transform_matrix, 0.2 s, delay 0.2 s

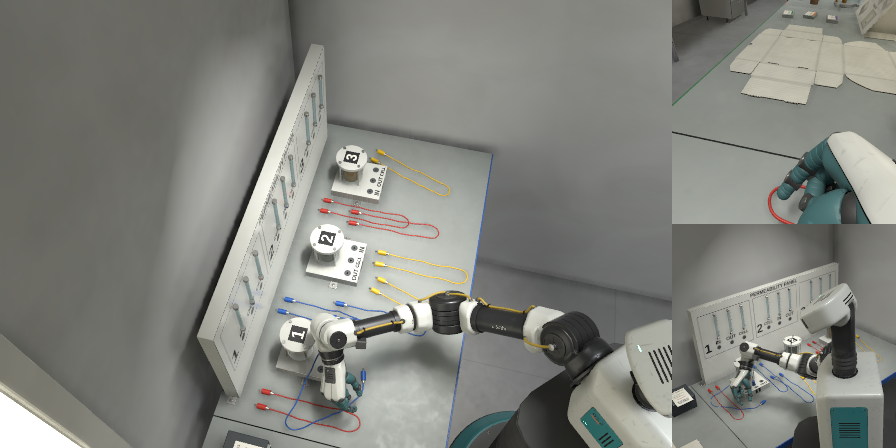R 431 -401 69, -35 41 -85, 77 64 -1, 15, tips 15 25 124, 15 68 125, 6 44 74, -10 40 66, -21 39 59. Base. Camera 721 25 1762, -26 -46 -85, -86 51 -1
matrix: -0.542 0.766 -0.346 0.431 0.650 0.643 0.405 -0.401 0.533 -0.005 -0.846 0.069; gripper: 0.015; thumb: 0.015 0.025 0.124; index: 0.015 0.068 0.125; middle: 0.006 0.044 0.074; ring: -0.010 0.040 0.066; little: -0.021 0.039 0.059
base: 0.000 0.000 0.000

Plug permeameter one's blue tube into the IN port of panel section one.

matrix: -0.476 0.790 -0.386 0.427 0.744 0.596 0.302 -0.404 0.468 -0.143 -0.872 0.077; gripper: 0.002; thumb: 0.016 0.032 0.123; index: 0.016 0.062 0.124; middle: 0.006 0.044 0.073; ring: -0.010 0.041 0.066; little: -0.020 0.039 0.059
